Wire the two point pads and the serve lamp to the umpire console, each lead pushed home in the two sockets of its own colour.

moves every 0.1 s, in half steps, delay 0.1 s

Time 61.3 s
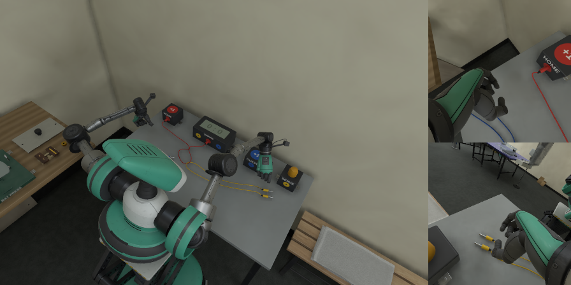C549 R590780433524596488480493402012t517528606i518566608m506544574r490540566l479539560e524715408 L422774519540592498575466444012t518472607i517433608m507457574r490460566l479461560e353735456

R499604501
R499590501
R499570501
R500544500
R500524500
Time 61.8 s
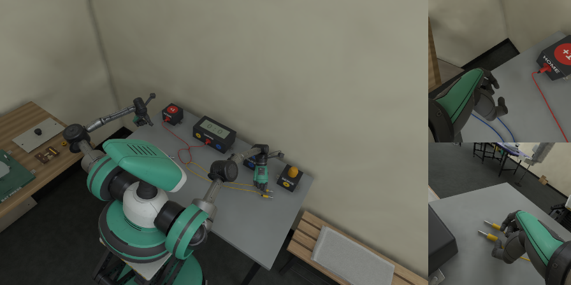C549 R590800434524597489481493402012t517528606i518566608m506544574r490540566l479539560e526727409 L422774519540592498575466444012t518472607i517433608m507457574r490460566l479461560e353735456

R500510500
hold
hold
R500500500
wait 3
R506506497500502500500t500501500i500499500
R510512496t501505499i501494498m500500498r500500498l500500498
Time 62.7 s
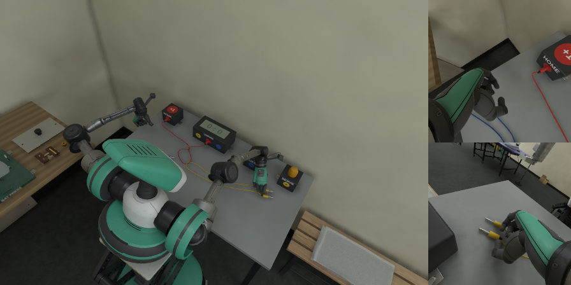C549 R590802434524597489481494402012t517528606i518566608m506544574r490540566l479539560e527729409 L422774519540592498575466444012t518472607i517433608m507457574r490460566l479461560e353735456

R508520494t500501500i500498499m500500499r500500499l501500500
R506520497t501506498i501494498m500500498r500500498l501500498
R501518499t500499501i500499501m500500501r500500501l500500501
R500512500t500502501i500497502
Rt500502501i500498502l500500501
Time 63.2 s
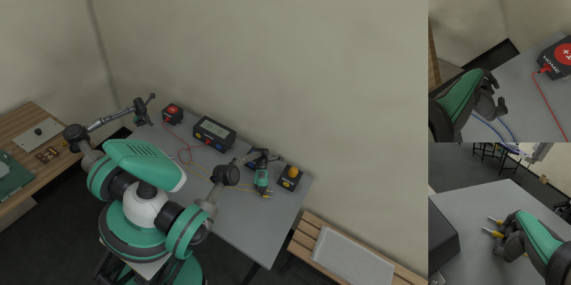C549 R591806433524597489480493402005t518532606i518561607m506543573r490540565l479539559e529733408 L422774519540592498575466444012t518472607i517433608m507457574r490460566l479461560e353735456

Ri500496500
Rt500503501i500499500
Rt500506497i501492496m500500499r500500499l500500499
Rt501515492i503485491m500500497r500500497l501500497
Rt503521486i505480485
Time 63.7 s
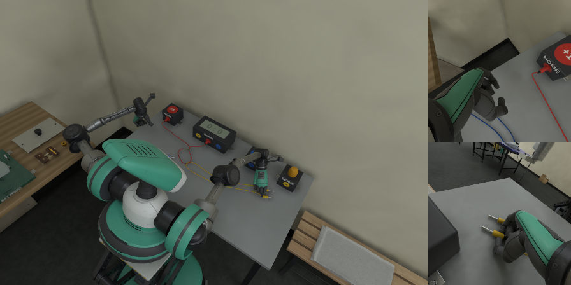C549 R591807433524597489480494402001t518535606i518558608m506543573r490540565l478539559e529733408 L422774519540592498575466444012t518472607i517433608m507457574r490460566l479461560e353735456

R501494499t502518489i504482488m500500497r500500497
R501486499t502515492i503485491m500500497r500500497l501501497e503486497
R500474500t501510496i502489495m500500497
R499466499t501508496i502490495m500500497r500500497
R500462500m500500497r500501497l500500498
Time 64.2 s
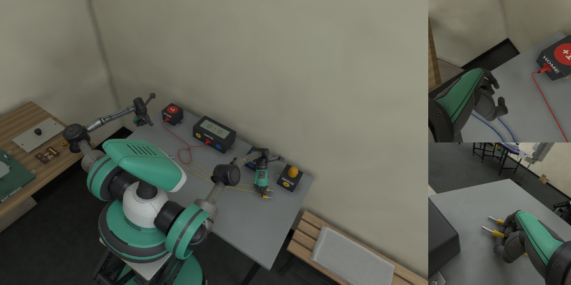C549 R591804433524597489480494402000t518536606i518558608m506544568r490540561l479540555e529729408 L422773519540592498575466444012t518472607i517433608m507457574r490460566l479461560e353734456

R500464500t501509495m500500497l500500498
R500476500
Rm500500497r500501498l500501498
hold
hold
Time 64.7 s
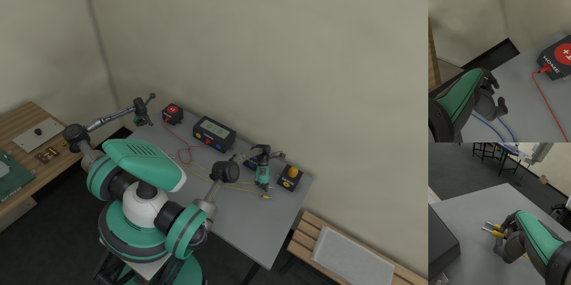C549 R591798433524597489480494402001t517535606i519558608m506544564r490541557l479541552e528726408 L422774519540592498575466444012t518472607i517433608m507457574r490460566l479461560e353734456

R499498493503492497500m500502499r499501499l500501499
R499496484507482499500
R498492473511468497500t502510495i502489494m500501500r499501499
R503490466514458500500t502513493i503487492
R510490459517448500500t502515492i503485491r500501500
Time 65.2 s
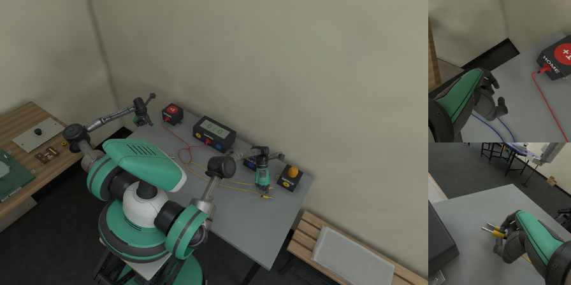C549 R591797430526597498496499400002t518535606i518558608m506545563r490542556l478542551e517713410 L422774519540592498575466444012t518472607i517433608m507457574r490460566l479461560e353734456

R520492458520444503500t502517490i504484489
R528494460520442506500t502519489i504482488
R535496467518442507500t503521487i505480487
R541498473518440507500
R542502474517440508500e532466473
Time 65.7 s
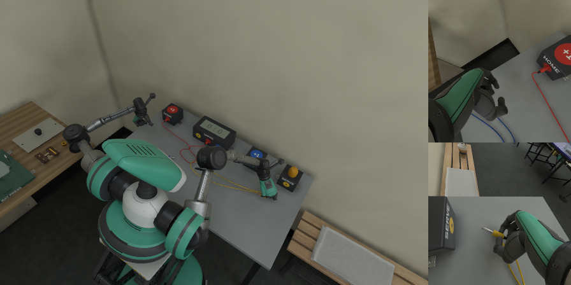C549 R597796422515596525542517411001t518535606i518557608m506545563r490543556l478542551e513698405 L422774519540592498575466444012t518472607i517433608m507457574r490460566l479461560e353734456

R542506474517440511500i505481486e551474469
R540512480514444511500e565480463
R533512496510454510500e561490467
R526504514507466507500e544500479
R518500521504480504500t503519488i504482487e524508493
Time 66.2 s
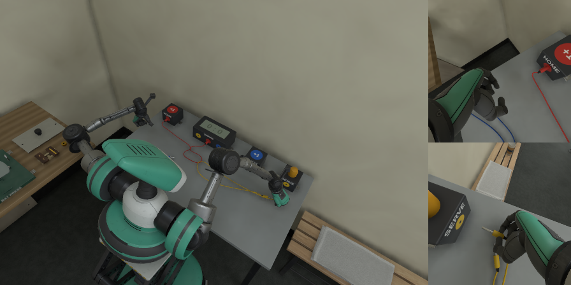C549 R606798419491592539574532441001t518535606i518557608m506545563r490543556l478542551e526694398 L422773519540592498575466444012t518472607i517433608m507457574r490460566l479461560e353734456

R511500517t502515491i503486491m500500499r500501499
Rt501511494i502490494m500501498r500501498l500501499
R503500503t501509495i502491495m500500499r500501499
R501498501
Rm500500501l500499501
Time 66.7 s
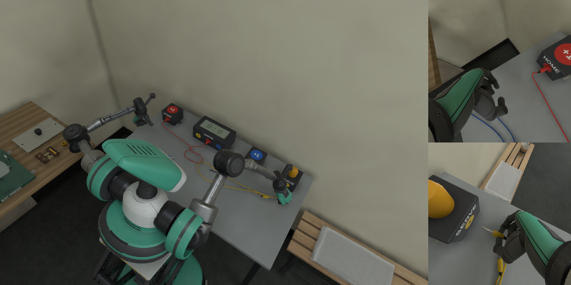C549 R608798422488591539577533446002t518535606i519557608m506545561r490544555l478543550e527696398 L422774519540592498575466444012t518472607i517433608m507457574r490460566l479461560e353734456

hold
hold
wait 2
R503498503499500501500
R506498508496502504500e503508503
R506500511494502506500e508512503
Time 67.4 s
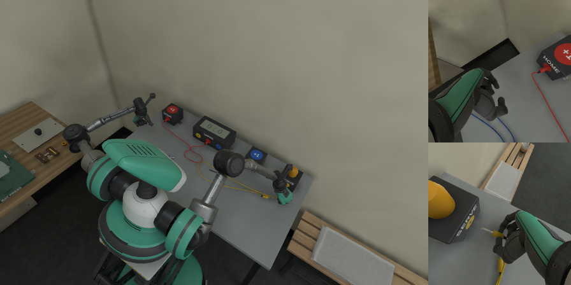C549 R608798422488591539577534446002t518535606i520557608m506546562r490544555l477542551e527697398 L422774519540592498575466444012t518472607i517433608m507457574r490460566l479461560e353734456

R507500510494502503500e508512503
R507500510496502501500e508508500
R507498510496500501500
R507498510497500503500
R506500508
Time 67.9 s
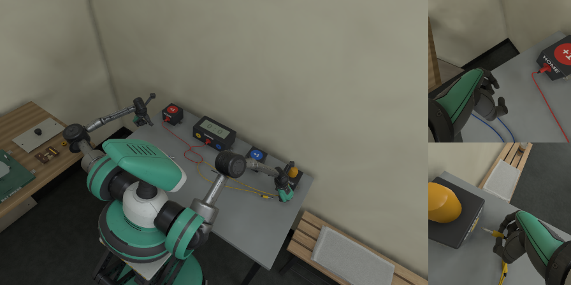C549 R610798425486593535575533443002t518535606i520557608m506546562r490544555l477542551e529699399 L422773519540592498575466444012t518472607i517433608m507457574r490460566l479461560e353734456

R506498508
R506498508
R507498510e508504497
R507500510e507506499
R507500510e507506499
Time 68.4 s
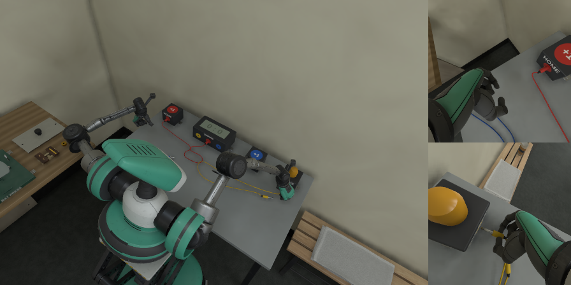C549 R611798427485593535575534443002t518535606i520557608m506546562r490544555l477542551e531701399 L422774519540592498575466444012t518472607i517433608m507457574r490460566l479461560e353734456

R506500508e506506500
R506498508
R506498508
R507498510
R507500510
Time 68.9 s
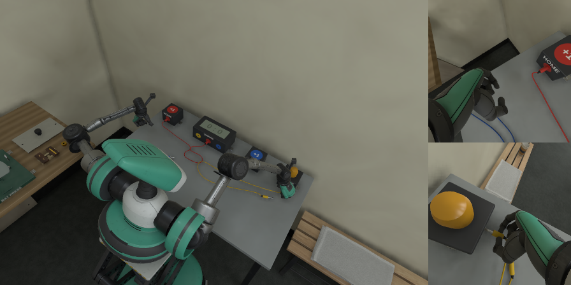C549 R613798429485593535575534443002t518535606i520557608m506546562r490544555l477542551e532703399 L422774519540592498575466444012t518472607i517433608m507457574r490460566l479461560e353734456

R506500511
R507498513t503512495i501488493r500499501l501500500
R509498514t503514493i501486491
R507498513t503516491i502484489
R507498513t503518489i503483488
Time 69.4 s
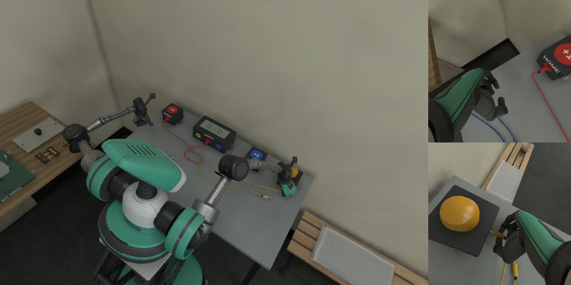C549 R614798431485593535575534443001t518535606i520557608m506546562r490543556l478542551e533705399 L422774519540592498575466443012t518472607i517433608m507457574r490460566l479461560e353734456

R509496517t504520488i502481486
R510498518t505521487i503480486
R511498520
R513498521
R511498517e513510499
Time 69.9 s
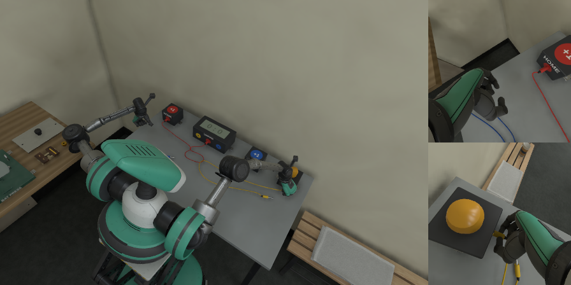C549 R616798434485593535575534443001t517535605i518557607m506546562r490543556l478542551e534707399 L422773519540592498575466443012t518472607i517433608m507457574r490460566l479461560e353734456

R510498516e511510497
R511498517e511510497
hold
Rt504520487
R503504503500500500500
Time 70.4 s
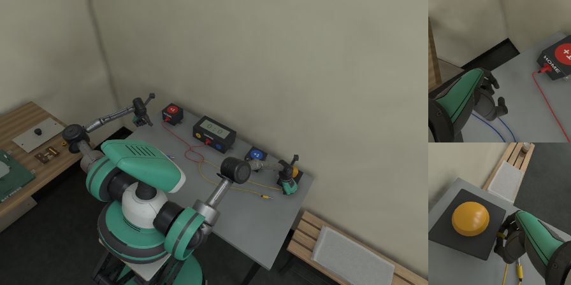C549 R616798434485593535575534442001t516536605i518557607m506546562r490543556l478542551e536708399 L422773519540591498575466443012t518472607i517433608m507457574r490460566l479461560e353735456

hold
hold
hold
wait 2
R501502501
R500502500
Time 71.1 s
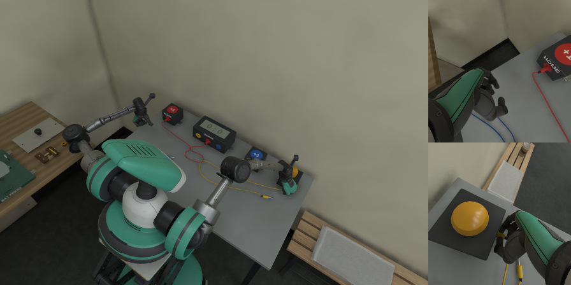C549 R616798434485593535574534442001t516535605i519557607m506546562r490543556l478542551e535707399 L422773519540592498575466444012t518472607i517433608m507457574r490460566l479461560e353735456

R500502497
R497502494
hold
hold
hold
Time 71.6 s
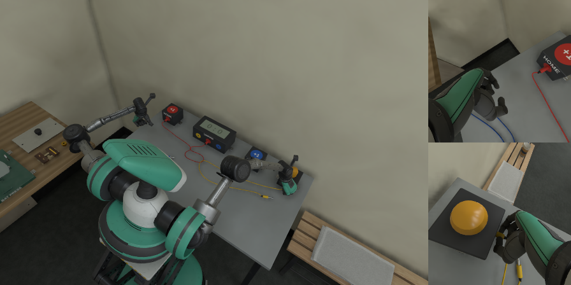C549 R616798434485593535575534443001t517535605i519557607m506546562r490543556l478542551e535706399 L422774519540592498575466444012t518472607i517433608m507457574r490460566l479461560e353735457

R499502499499500501500t502516491i503485490
Rt500506497i501494497
R500500497t500499500i499500500
R500498494t500498500i499501500
R499490490t500498500i500501500
R497480483500502500500t500498500i500502500
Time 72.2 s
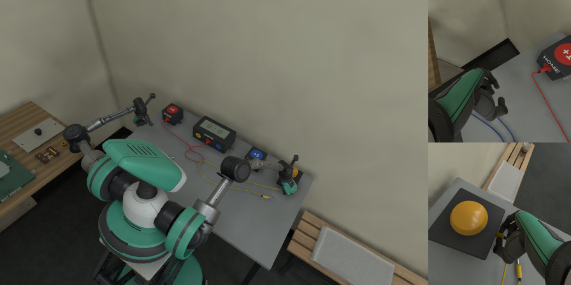C549 R616798434485593534575534442004t518533606i518559608m506546562r490543556l478542551e535706399 L422774519540592498575466444012t518472607i517433608m507457574r490460566l479461560e353735456

R491462475500508497500t499495501i499506500m500499502r500499501l500499501
R483454469497518494500t500495501i499507500m500498506r500500503e469454494
R465454468493536490500m500498507r500499504l501498505e449456506
R448462468489554486500m500499507r500499503l501499504e431468519
R433478473484564485500m500500506r500498506l501498504e422488530
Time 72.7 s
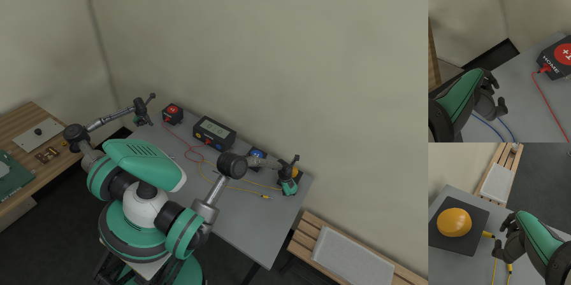C549 R612789427495594534565529429012t517528607i517566608m506543568r490542559l478540554e525696399 L422773519540592498575466443012t518472607i517433608m507457574r490460566l479461560e353734456

R428492482483566486500l501498503e428506533
R425510493483566489500m500500503r500499505e444524534
R428524499482566490500r500500502l500500502e463542534
R438540506480564492500e492554528
R448554507479562496500r500500501e516570527
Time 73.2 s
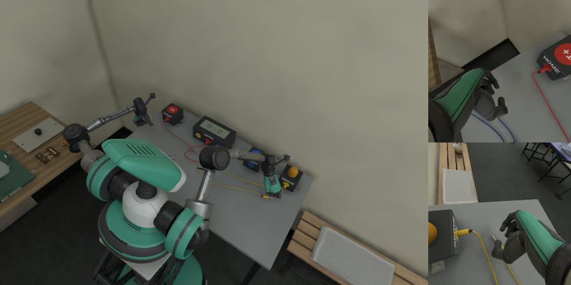C549 R595789423521597515518511402012t517528607i517566608m506543574r490540565l479538558e513702407 L422774519540592498575466444012t518472607i517433608m507457574r490460566l479461560e353735457

R467556507483552497500l500501501e530570518
R484550504487538499500e534560508
R493540499494520500500
R496526499497508500500
R499510501
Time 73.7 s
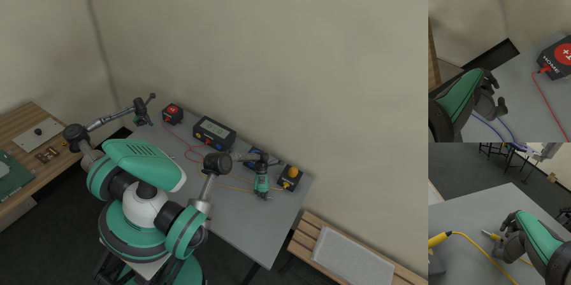C549 R589801423525597496485500401012t517528607i517566608m506543574r490540566l479539559e519715410 L422774519540592498575466444012t518472607i517433608m507457574r490460566l479461560e353734456

R499506501
hold
hold
hold
R500506497501500501500t500503500i500497500
R500512497t500504499i500497499r500500499
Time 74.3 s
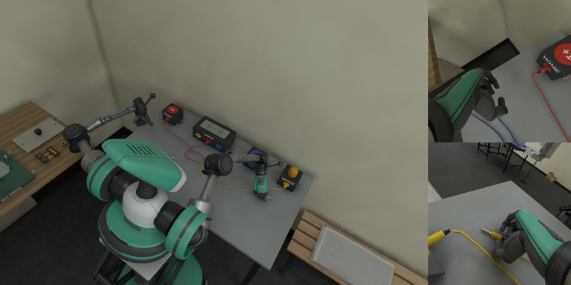C549 R589802423525597495485499401012t517528607i517566608m506543574r490540566l479539559e519716410 L422774519540592498575466444012t518472607i517433608m507457574r490460566l479461560e353734456

R501518496t500502500i500498500r499500500
R500520497t500503499i500497499m500500499r500500499
R500516497t501509496i502491496m500500497r500500497l500500498
R500510500501500499500t500502500i500496500m500501500r501500500l501500500
Rt500501501i500497501r500500501
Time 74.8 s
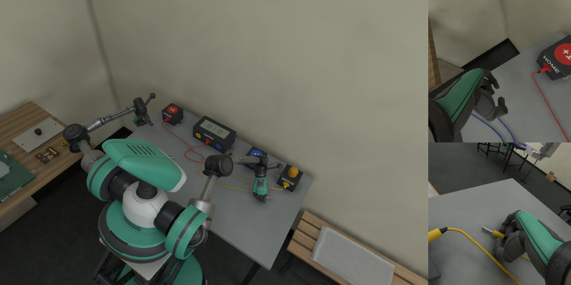C549 R589806423525597496485500401002t518535605i519560606m507543572r490540564l478539558e520718410 L422774519540592498575466444012t518472607i517433608m507457574r490460566l479461560e353734456

Rt500502499i500496499m500500501r500500501
Rt501512494i502488493m500500497r499500498l500501498
R500502500t503519488i504482487r500500497l500500497
Ri504483489m500500497r500500497
R500498500t502520489i504481488m500500497r500500497l501500498
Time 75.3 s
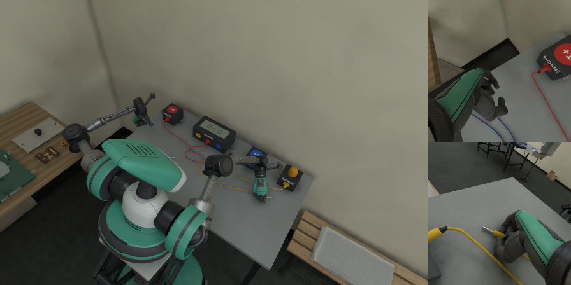C549 R589807423525597496484500401000t518536604i519558606m507544571r490540563l479539557e520718410 L422774519540592498575466444012t518472607i517433608m507457574r490460566l479461560e353734456

R500492500m500500497r500500497l501501498
R500480500m500500497l501501498
R499460499m500500497r500500497l500500498
R500440497
R501422499i504480487m500500497r500501497l500500498e491454492
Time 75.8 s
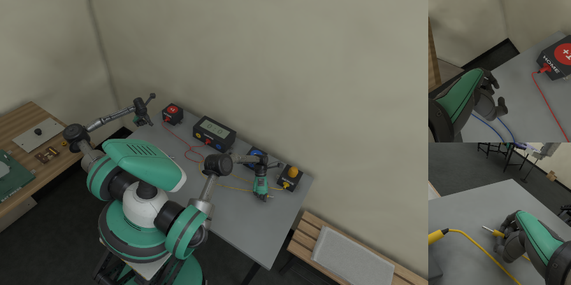C549 R589802423525597496484500401000t518536605i519558607m507544566r490540559l479540554e518714410 L422774519540592498575466444012t518472607i517433608m507457574r490460566l479461560e353734456

R501420499e491454489
R500446500e494470492
R500474500m500501499r499501499l500501499
hold
hold
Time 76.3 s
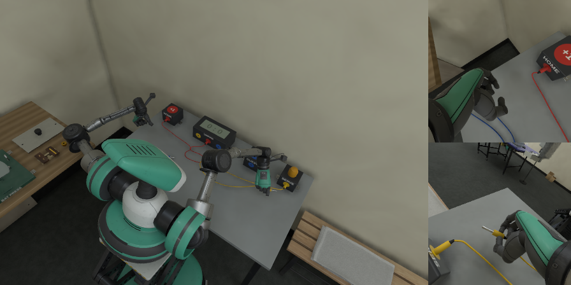C549 R589789423525597496484500401000t518536605i519558607m507544563r490541557l479541552e516707408 L422774519540592498575466444012t518472607i517433608m507457574r490460566l479461560e353734456

Ri504480486r500501499l500501499
hold
B500502500
B500509500
B500519500
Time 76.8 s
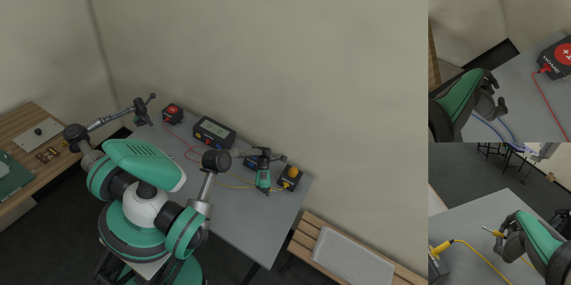C549 R589789423525597496484500401000t518536605i519558607m507545563r490542556l478542551e515707409 L422773519540592498575466443012t518472607i517433608m507457574r490460566l479461560e352734457

B500531500
B499541500
B499550500
B499555501
B500560501
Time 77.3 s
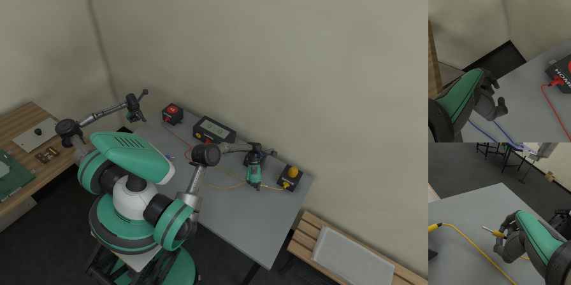C549 R573789433525597496484500401000t518536605i519558607m507545563r490542556l478542551e498707420 L406773529540592498575466444012t518472607i517433608m507457574r490460566l479461560e335734468

B500562500
B500562500
B499560500
B499556501
B500550500
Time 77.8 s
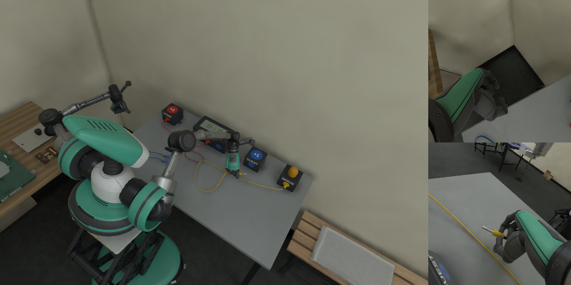C549 R547789450525597496485500401000t518536605i519558607m507545563r490542556l478542551e472707437 L380774546540592498575466444012t518472607i517433608m507457574r490460566l479461560e309734485

B500541501
B500531500
B500520500
B500510500
hold
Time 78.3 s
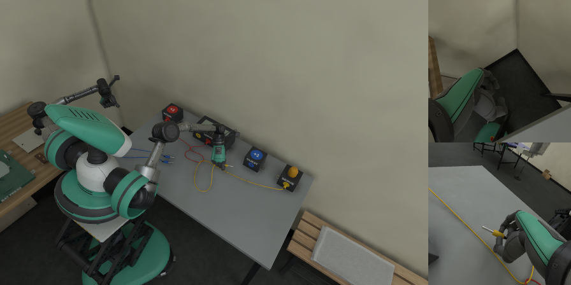C549 R533789460526597496485500401000t518536605i519558607m507545563r490542556l478542551e460707445 L365774556540591498575466444012t518472607i517433608m507457574r490460566l479461560e297734493

hold
hold
hold
hold
L507488499
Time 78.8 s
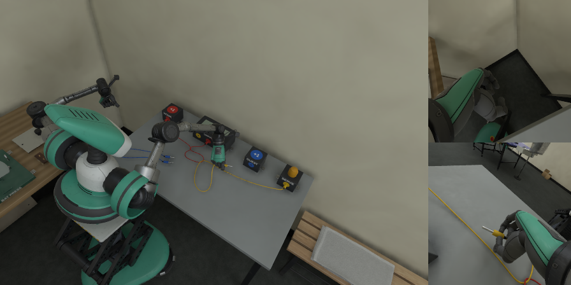C549 R533789460525597496485500401000t518536605i519558607m507545563r490542556l478542551e460707445 L366774555540592498575466444012t518472607i517433608m507457574r490460566l479461560e297734492

L517472497
L528454497
L537442497
L544430496
L548424494
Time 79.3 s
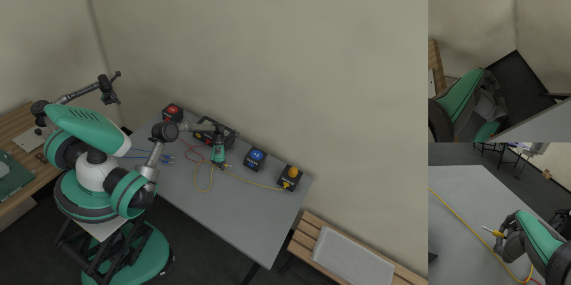C549 R533789460525597496485500401000t518536605i519558607m507545563r490542556l478542551e460707445 L372764555540592498575466444012t518472607i517433608m507457574r490460566l479461560e304735498

L549420493
L549422493e558480535
L544430496e545462525
L538440496e533450516
L525456497e523456508
